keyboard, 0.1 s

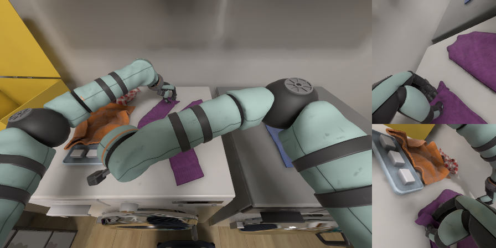R -138 360 194, 0 100 0, -33 0 95, 5, tips 14 37 99, 17 51 102, 3 58 103. L -74 360 475, 0 100 0, -61 0 -79, 9, tips 14 -34 100, 17 -52 103, 3 -58 103. Base. Head 0 30. Camera 461, 0 74 68, 100 0 0

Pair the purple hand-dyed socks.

R> a1 f1 s1 thumb 0 -3 1 index 0 2 1 L> s1 thumb -1 3 1 index 0 -2 2
